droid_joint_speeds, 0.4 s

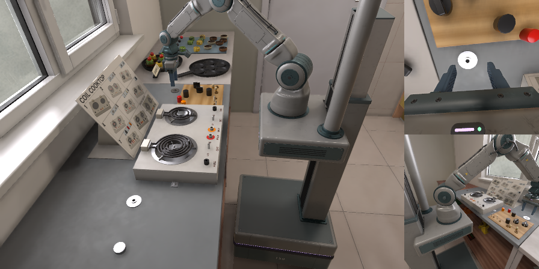R joints 21 45 -2 84 2 51 -27, 608 -223 62, 0 0 -100, -6 100 0, 58. Torso joints 483. Base. Camera 214 990 668, 17 -78 -60, -98 -18 -4

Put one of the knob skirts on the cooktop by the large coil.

[0.03, 0.09, 0.00, -0.06, 0.00, -0.03, -0.03, 0.48, 0.000, 0.000, 0.000, 0.000]
